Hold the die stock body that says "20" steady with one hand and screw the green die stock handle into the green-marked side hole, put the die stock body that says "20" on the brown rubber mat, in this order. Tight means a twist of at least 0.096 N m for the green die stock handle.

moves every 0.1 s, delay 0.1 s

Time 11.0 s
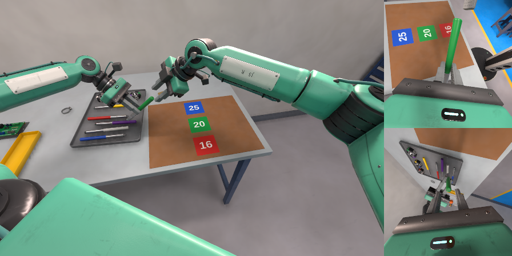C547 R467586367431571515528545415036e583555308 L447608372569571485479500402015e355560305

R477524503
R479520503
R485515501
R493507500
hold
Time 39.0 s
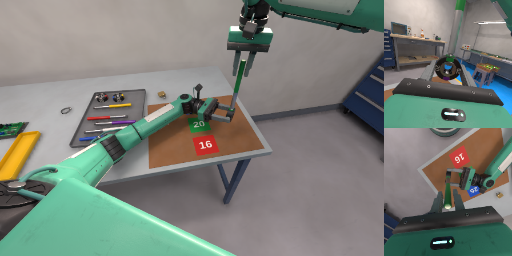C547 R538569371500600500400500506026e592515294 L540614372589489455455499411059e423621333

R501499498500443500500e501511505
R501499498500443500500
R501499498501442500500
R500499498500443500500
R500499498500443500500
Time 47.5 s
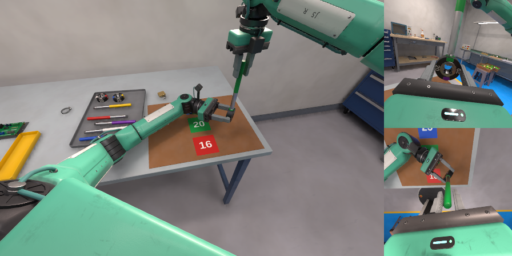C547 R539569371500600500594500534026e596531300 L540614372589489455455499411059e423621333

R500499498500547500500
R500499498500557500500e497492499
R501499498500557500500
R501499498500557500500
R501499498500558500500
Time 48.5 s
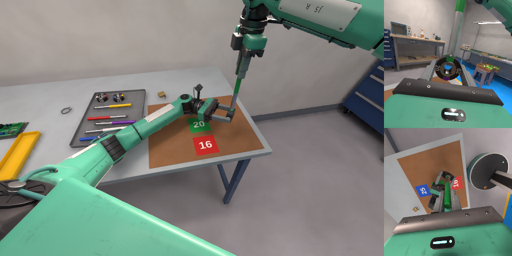C547 R538570371499600501503501400016e596525298 L540614371589489455455499411059e423621333

R501499497499557499500
R501499497498557500500
R501499497498558500500
R501499497498557500500e491490499
R500499497498557500500
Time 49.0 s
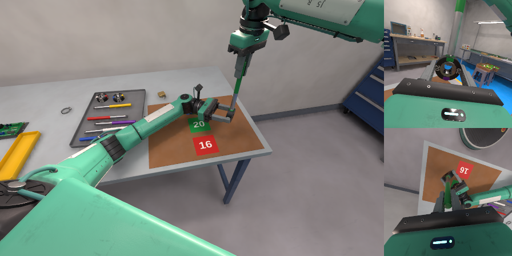C547 R539570371500600501415500447016e595520296 L540614371589490455454499411059e423621333

R500498497498557500500
R500499497499557500500
R500499497499557500500
R500499497499557500500
R500499497499558500500
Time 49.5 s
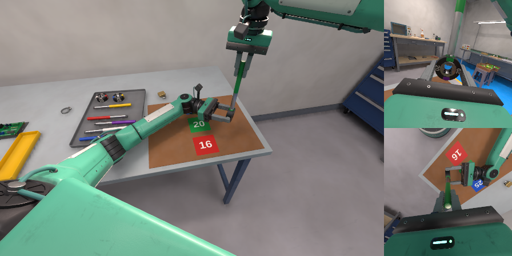C547 R538570371500600501412500547016e592514294 L540614372589489455455500411059e423621333

R500499497499557501500e491490498
R501499497499557501500
R500499497499557500500
R500499497499558500500
R500499498499557500500
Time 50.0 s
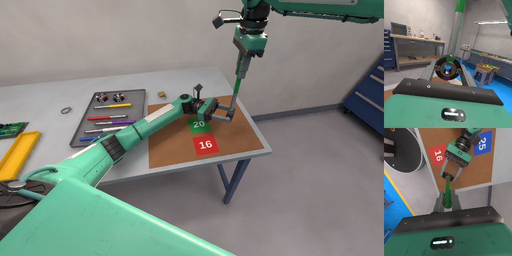C547 R538570371500600501496499600016e588508292 L539614372589489455455500411059e423621333

R501499498499557500500
R501499497499554500500
R501499497499535500500
hold
hold
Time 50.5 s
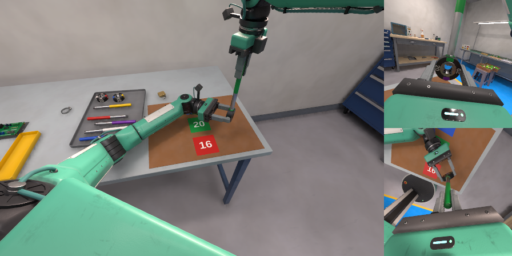C547 R539570371500600501570499571016e584502290 L540614372589489455455499411059e423621333

hold
R500499497499477500510
R500499497499454500500e505512507
R501499497499443499500
R501499498499442499500
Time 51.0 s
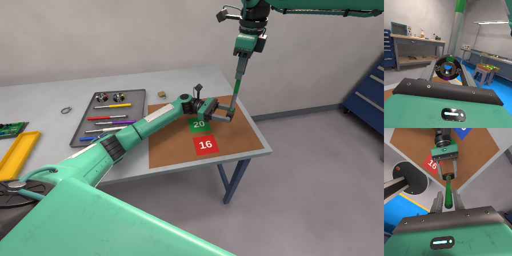C547 R539570371500600500535500594026e585504290 L540614372589489455455499411059e423621333

R500499498500443500500
R501499498500443500500
R501499498500443500500
R501499498500443500500
R500499498501443500500
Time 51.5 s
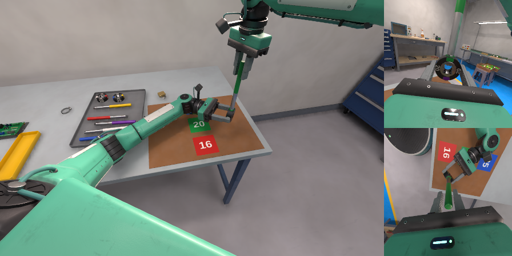C547 R538570371500600499437501577026e590511293 L540614372589489455455499411059e423621333

R500499498501443500500
R501499498500443500500e502512505
R501499498500443500500
R501498498500442500500
R501499498500442500500
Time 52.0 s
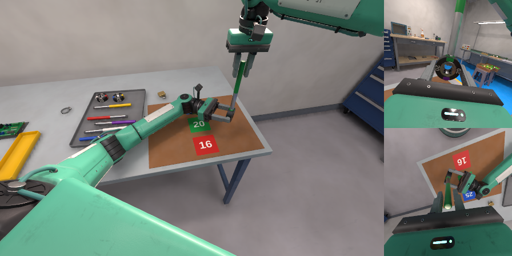C547 R539570371500600500401500485026e593517295 L540614372589489455455499411059e423621333

R501499498500442500500
R500499498501444500500
R500499498501443500500
R500499498500443500500e500509504
R500499498500443500500
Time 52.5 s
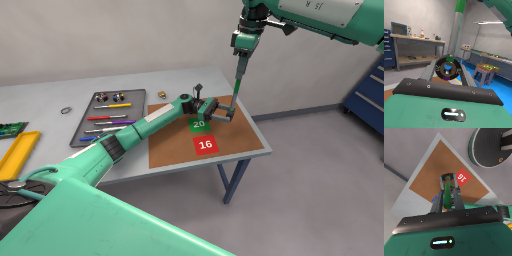C547 R539570371500600500464500407026e595523297 L540614372589489455455499411059e423621333

R500498498500443500500
R501499498500443500500
R501499498500442500500
R501499498500442500500
R500499498500442500500
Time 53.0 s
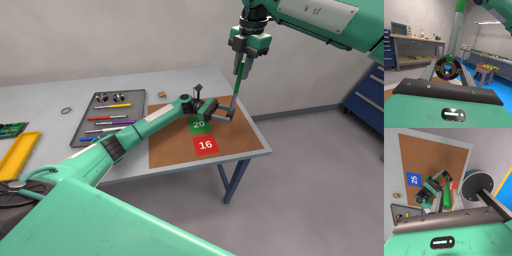C547 R539570371500600500562500421026e596527298 L540614372589489455455499411059e423621333

R500499498500442500500
R500499498501443500500e499506502
R501499498501443500500
R501499498500446500500
R501499498500465500500
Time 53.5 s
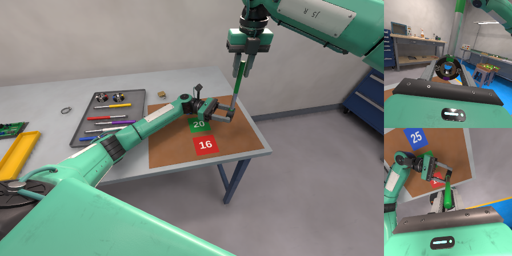C547 R539570371500600500599500514026e596530299 L540614372589489455455499411059e423621333

R500499498500487500500
hold
hold
R501499498500523500474
R501499498500546500500
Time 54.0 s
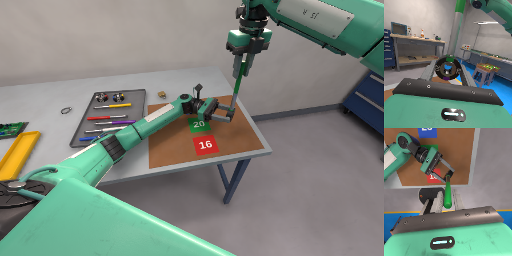C547 R538570371500600499595500531026e596531300 L540614372589489455455499411059e423621333

R501499498500557500500
R500499498500557500500e497492499
R501499498500558500500
R501499498500558499500
R501499498500557499500
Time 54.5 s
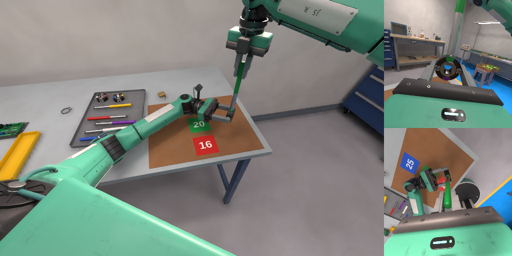C547 R538570371499600500576500435016e596528299 L540614372589489455455499411059e423621333

R501499498500557499500
R501499498499557499500
R502499498499557499500
R501499497499557499500e494491499
R501499497499558499500
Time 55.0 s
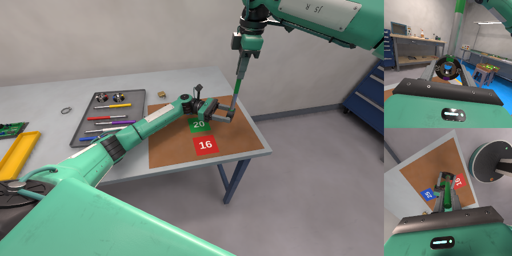C547 R538570372499600501483500402016e596525298 L540614371589489455455499411059e423621333

R501499497499557499500
R501499497498557500500
R501499497498557500500
R500499497498558500500e491490499
R500499497499557500500
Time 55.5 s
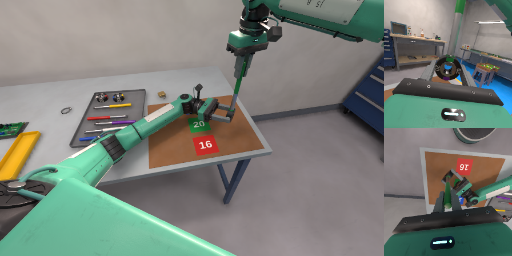C547 R539570372500600501406500466016e594520296 L540614371589490455455499411059e423621333

R500498497499557500500
R500499497499557500500
R500499497499557500500
R500499497499557500500
R500499497499557500500
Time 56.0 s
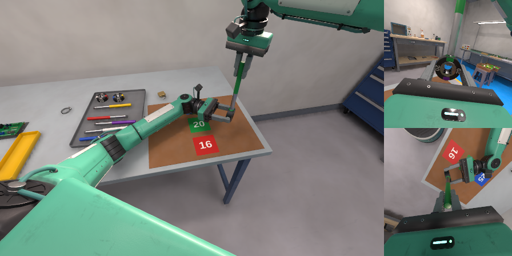C547 R538570371500600501423500564016e592514294 L540614372589489455455500411059e423621333

R500499497499557500500
R500499497499557500500e488489498
R501499497499558500500
R500499497499558500500
R501499497499557500500
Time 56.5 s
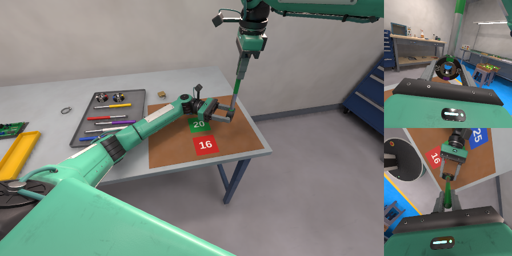C547 R539570371500600501516499599016e588507291 L540614372589489455455500411059e423621333

R501499497499554500500
R501499498498534500500
R500499498498513500500
hold
R501499497499500500500
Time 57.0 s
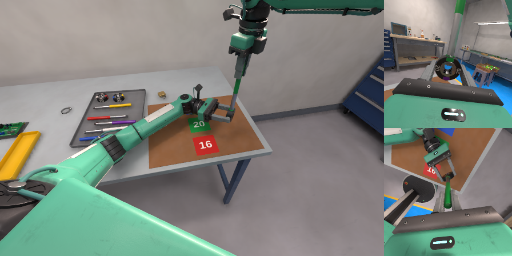C547 R539570372500600501571499571016e584503290 L540614372589489455455499411059e423621333

R501499496499496500510
R501499497499478500500
R501499498499459500500
R501499498500449500500
R501499498500446500500
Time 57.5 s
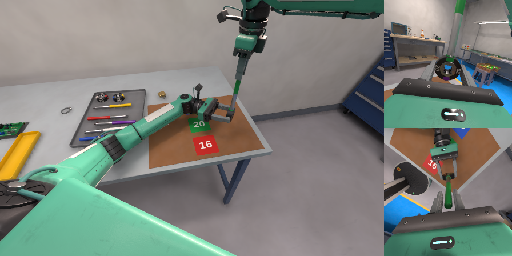C547 R539570371500600500537500593026e586505291 L540614372589490455455499411059e423621333

R501498498500446499500e504513506
R500499498500446500500
R500499498501446500500
R501499498501447500500
R501499498500447500500
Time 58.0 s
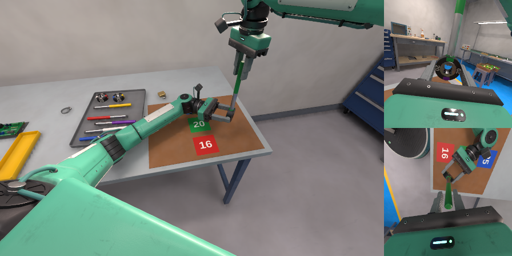C547 R539570371500600500444500583026e590511293 L540614372589489455455499411059e423621333

R500499498500447500500
R500499498501446500500
R501499498501446500500e503510504
R501499498500447500500
R501499498500446500500
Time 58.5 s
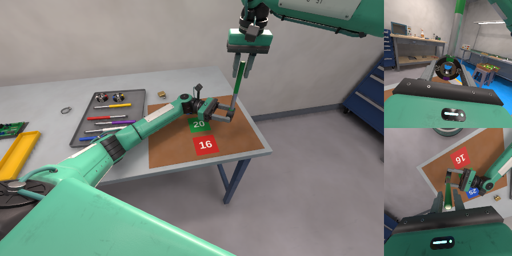C547 R539570371500600500400500500026e593517295 L540614372589489455455499411059e423621333

R500499498500447500500
R501499498500446500500
R500499498501446500500
R500498498501446500500
R500499498500446500500
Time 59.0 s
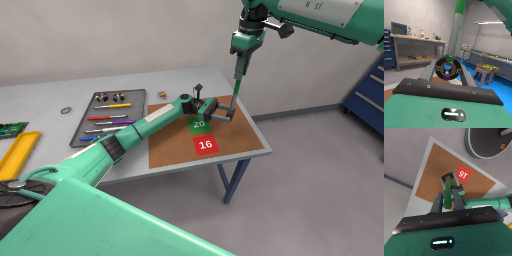C547 R538570371500600500444500417026e595522297 L540614372589489455455499411059e423621333

R501499498500447500500e499508504
R500499498500446500500
R501499498500446500500
R501499498500446500500
R501499498501446500500
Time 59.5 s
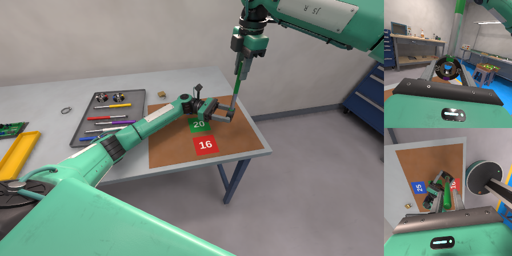C547 R538570371500600499538499407026e595526298 L540614372589489455455499411059e423621333

R500499498501447500500
R500499498500450500500
R500498498500468500500
R500499498500487500500
hold
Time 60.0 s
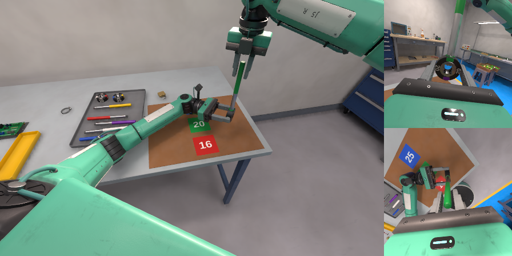C547 R538570371500600500592500460026e596530299 L540614372589489455455499411059e423621333

R501499498
hold
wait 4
R501499498500522500474e497496500
R501499498500543500500
R501498498500552500500
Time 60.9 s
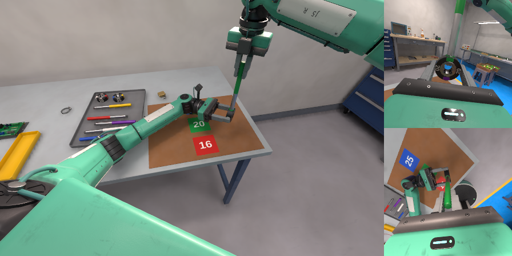C547 R538570371500600500582500442016e596529299 L540614372589489455455499411059e423621333

R501499498500553500500
R501499498500553500500
R501499498500554499500
R501499498499553499500
R501499498499553499500e494491499
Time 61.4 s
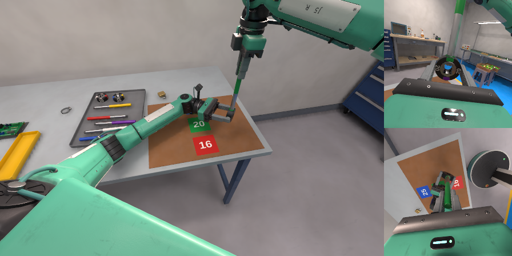C547 R538570371499600500499500400016e596526298 L540614372589489455455499411059e423621333

R501499498499553499500
R501499497499553499500
R501499497499554499500
R501499497499553499500
R500499497499553500500
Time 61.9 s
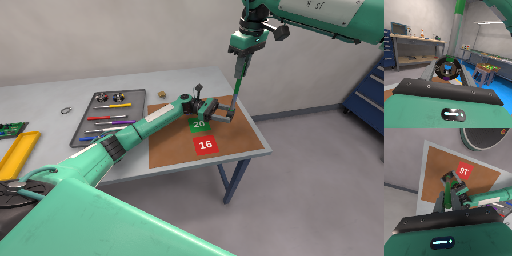C547 R539570372500600501417500444016e595521296 L540614372589489455455499411059e423621333

R500499497499553500500
R500499497499553500500e492491499
R500499498498553500500
R500499497498554500500
R501499497499553500500
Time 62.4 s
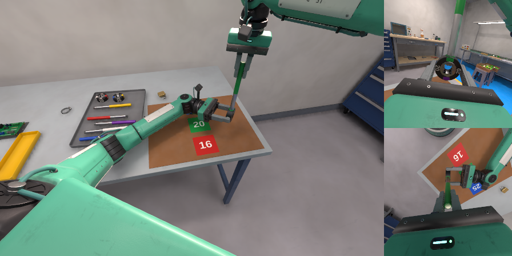C547 R538570372500600500407500536016e593516295 L539614372588489455454499411059e423621333

R501499497499544500500
R502499498499535500500
R501499499500524499500
R501499498500515499500
R500499497500508499500
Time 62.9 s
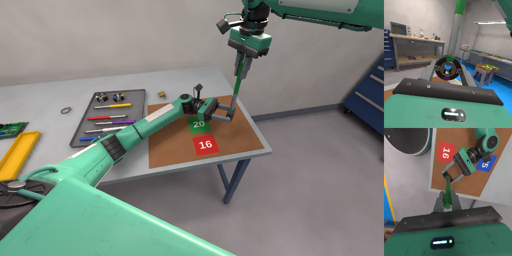C547 R538570372500600500447500585015e591513294 L540614372588489455454499411059e423621333

R501499498500505499500
R501499498500505499500
R501499498499505500500
hold
hold
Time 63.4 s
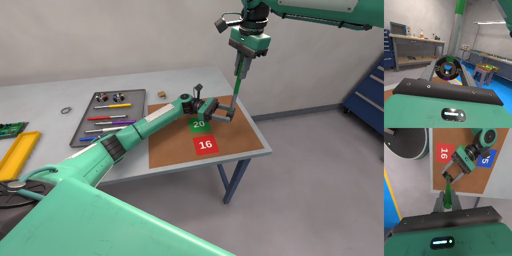C547 R538570372500600500454500589016e591512293 L540614372588489454454499411059e423621333

L500497499501499500511
R501499498500501499500 L500496499
L501492498
L501486498501500502500
L500478498502500504500
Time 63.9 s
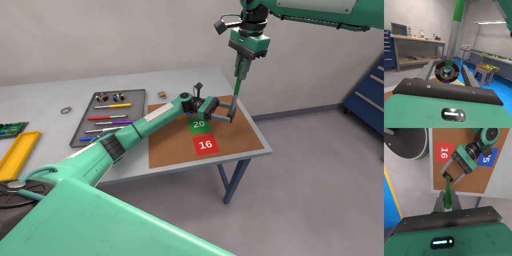C547 R539571371501600500455501589016e590512294 L540611372589490455455500411070e423620333

L500475498503500506500
L501477498503500506500
L501481498502500505500
L501489498
L500495498501500501500
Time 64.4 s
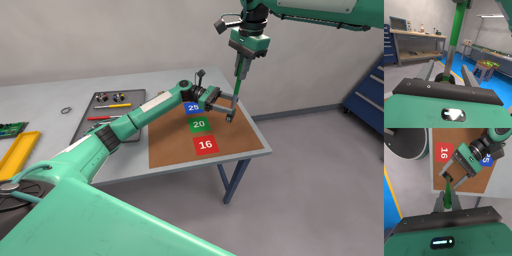C547 R539571372500600500455500589016e590512294 L540601372589499455455499411070e420613338

hold
L500499498500500500460
L500499498500500500460
L501499498500500500460
L501499499501500500460
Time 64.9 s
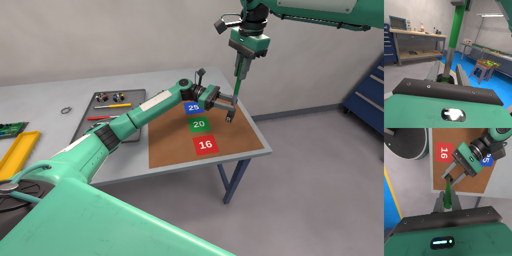C547 R539571372500600500455500589016e590512294 L540600371589500455455499411030e419612338

hold
hold
L500498498500500500500
hold
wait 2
R501496497500500500534
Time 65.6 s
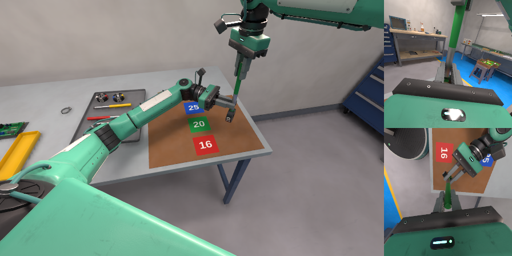C547 R539571372500600500455500589016e590512294 L540600372589500455455499411015e419612338

R501494497500500500540 L500500498
R501487498500500500540 L501503498
R501481497500500500533 L501507499500500500500
R506473493e498489494 L501511500503500503500
R514470487 L502512501507500507500
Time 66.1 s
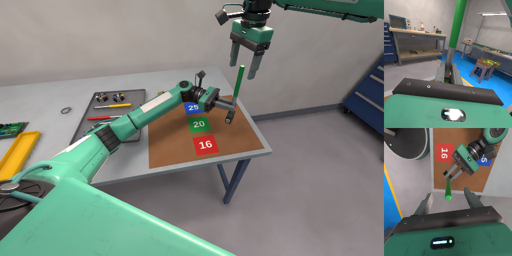C547 R539565371500600500455500589080e590510293 L540604372589501455455499411015e420613338

R524479480 L503514503511500512500
R531491474 L504517506513500516500e503475515
R529499476 L505518508514501518500e506472517
R522499482 L505518509515501518500e510473517
R510499490 L503518510515502517500
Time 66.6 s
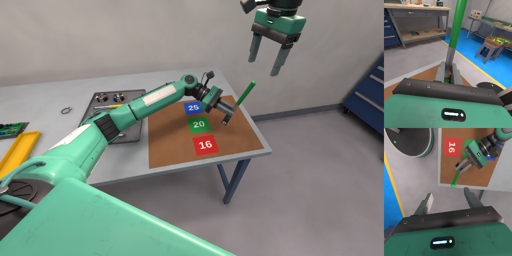C547 R551558362500600500455500589080e601504284 L541614375584534457452506412015e420604344

R503499495 L503516512515502517500
L503516511514503518500
L503516511514503518500
L503515511514503518500
L502514511514503518500
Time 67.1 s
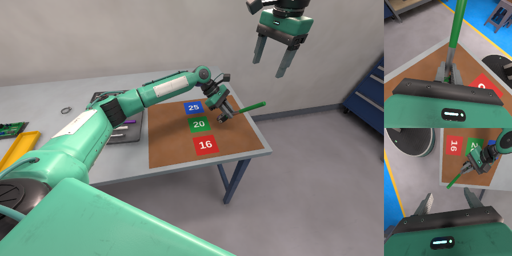C547 R553558360500600500455500589080e604503281 L543624382564569467445512417015e427591350

L501514511513504518500
L501515512513504519500
L501515511513504519500e531480506
L500514509513504519500e532481505
L499515508512505519500e533485502
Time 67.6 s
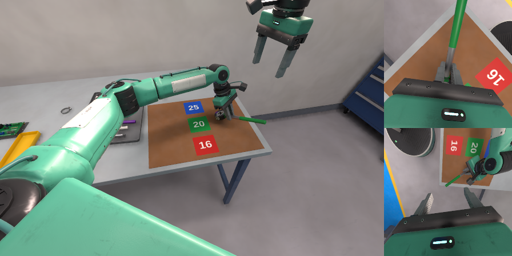C547 R553558360500600500455500589080e603503281 L543634388533593483435510425015e441581355

L498515506511505519500e533489500
L498514504510505518500e533490499
L497513503509504516500e527495497
L498511501505502509500e518501497
L498511499502501504500
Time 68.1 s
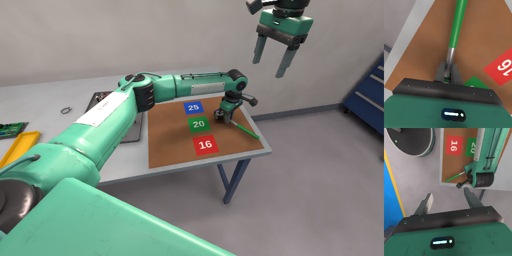C547 R553558360500600500455500589080e603503281 L542643392501600499427500431015e456575355

L499509499
L500506499
L500502498
hold
R500499499
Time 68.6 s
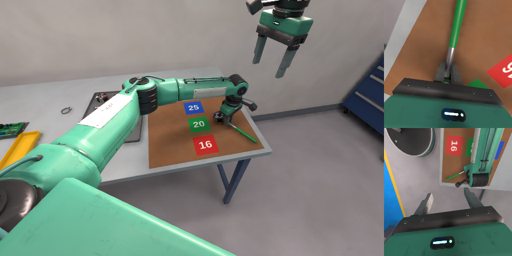C547 R553558360500600500455500589080e604503282 L542647392500600500427500432015e458577355

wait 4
R499499499
hold
hold
R500499499
hold
L500500498500500500521
hold
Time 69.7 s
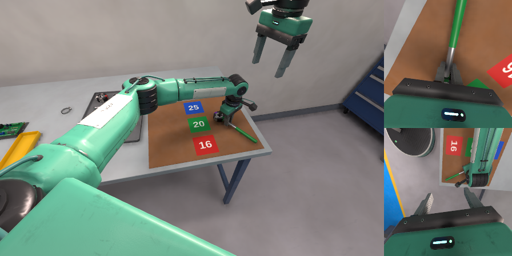C547 R553558360500600500455500589080e603504282 L542647392500600500427500432015e458577355

L500495498
L499486499
L499475499
L499467499
L500462499500500500527e499481502
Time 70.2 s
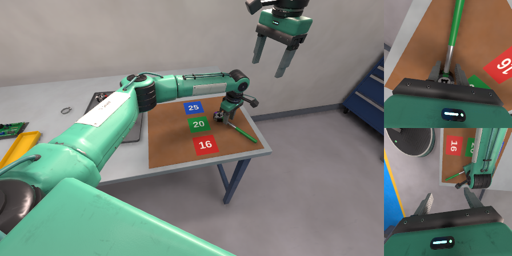C547 R553558360500600500455500589080e603504282 L542640392500600500427500432036e457575355

L500461499e500480502
L500464499500500500533e503482502
L499472499
L499482498
L500492499
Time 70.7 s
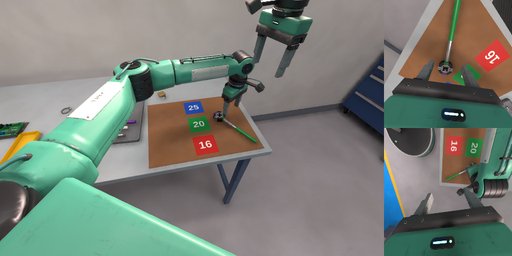C547 R553558360500600500455500589080e603504282 L542623392500600500427500432070e456565356

L500497499
hold
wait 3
L499500499
hold
hold
